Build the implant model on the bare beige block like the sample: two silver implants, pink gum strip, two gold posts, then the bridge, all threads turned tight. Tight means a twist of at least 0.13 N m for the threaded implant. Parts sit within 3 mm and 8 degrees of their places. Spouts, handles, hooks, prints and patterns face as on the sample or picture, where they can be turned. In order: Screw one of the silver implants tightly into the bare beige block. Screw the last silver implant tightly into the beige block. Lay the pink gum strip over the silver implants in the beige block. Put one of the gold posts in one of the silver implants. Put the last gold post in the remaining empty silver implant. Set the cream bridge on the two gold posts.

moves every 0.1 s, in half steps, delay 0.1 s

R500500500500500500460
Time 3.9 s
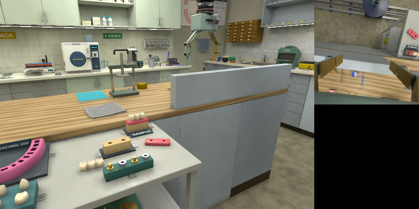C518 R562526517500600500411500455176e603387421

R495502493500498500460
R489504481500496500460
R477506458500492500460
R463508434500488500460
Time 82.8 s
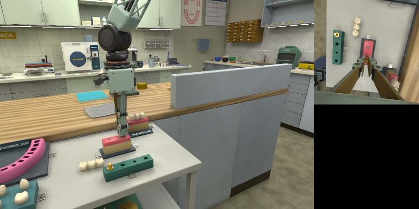C518 R464581417500600500455500589010e534407384

hold
R500514500
R500520500
R500522500
R500524500
hold
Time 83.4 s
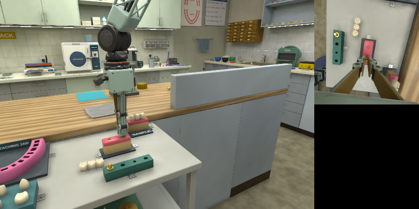C518 R464581417500600500455500589010e534407385

R501522498
R501514498
R501506498
R500504500
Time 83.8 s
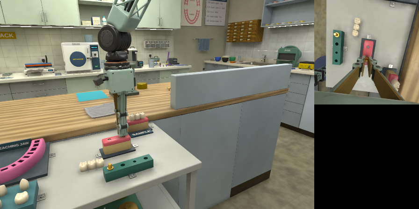C518 R464581417500600500455500589010e534407384

hold
hold
R500504500500500500520
hold
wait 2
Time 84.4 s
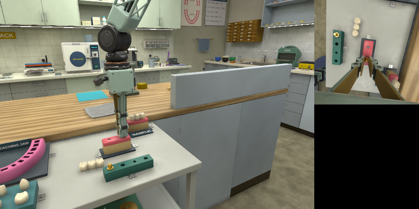C518 R464581417500600500455500589030e534407385

hold
hold
R501494498
R501484498
R499470494
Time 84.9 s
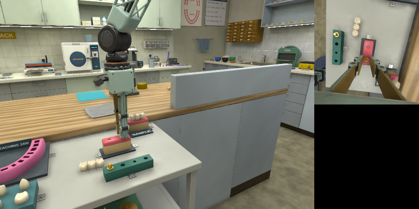C518 R464580417500600500455500589030e535406384

R498460486
R497460462
R494468431
R494484408
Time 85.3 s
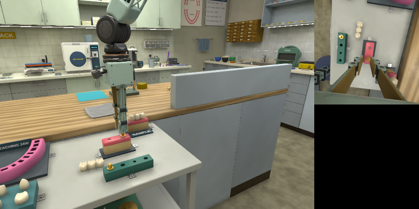C518 R464572412500600500455500589030e538401378

R493494400
R492506398
R492518401
R494532408
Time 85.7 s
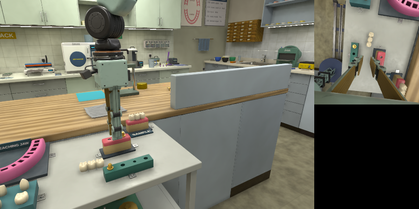C518 R462572390500600501455499589030e536399365

R496544422
R495554445
R497554472
R500544490
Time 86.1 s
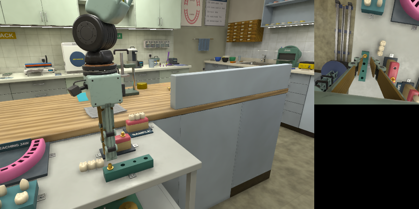C518 R461582376500600501455499589030e529403359

R501530498
R500516500
hold
R500502500
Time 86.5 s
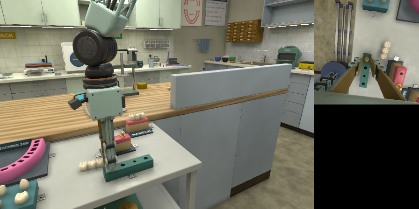C518 R461587375500600500455500589030e527406360

hold
hold
R500500500500500500470
hold
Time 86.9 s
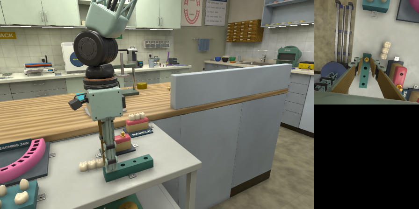C518 R461587375500600500455500589030e527406360

hold
hold
hold
hold
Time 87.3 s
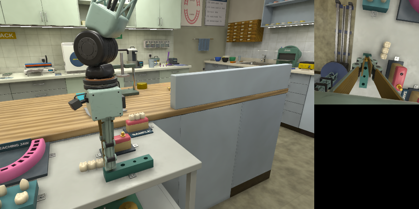C518 R461587375500600500455500589011e527406360

hold
hold
R500494500
R500484500
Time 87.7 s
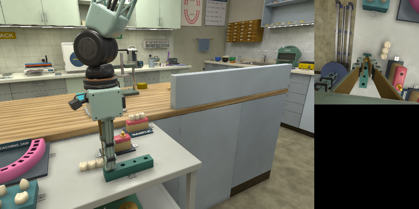C518 R461587375500600500455500589010e527406360

R498468506
R496452515
R492446535
R486452563
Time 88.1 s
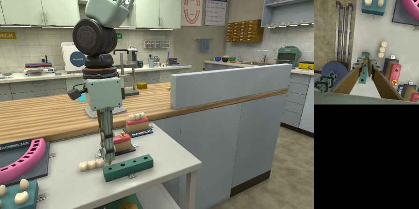C518 R460578379500600500455500589010e532401361

R480464586
R478478595
R476490594
R479498591
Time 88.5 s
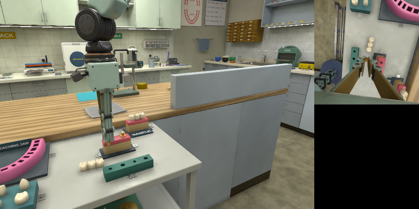C518 R455572397501600499455502589010e533403372

R483506576
R485512560
R490516541
R495516519
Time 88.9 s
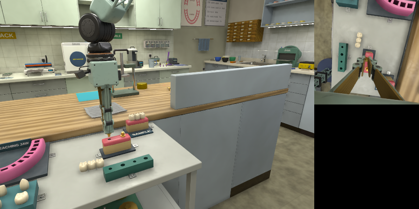C518 R452574411501600499455501589010e531408379

R499512504
hold
R500502500
hold
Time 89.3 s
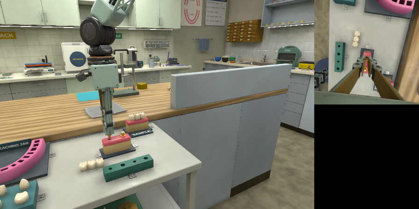C518 R452576411500600500455500589010e530409379

hold
R500502500
R500506500
R500512500
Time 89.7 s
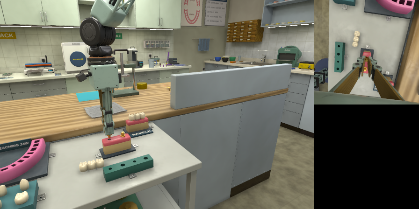C518 R452576412500600500455500589010e530409380

R500516500
R500518500
R500518500
R500514500
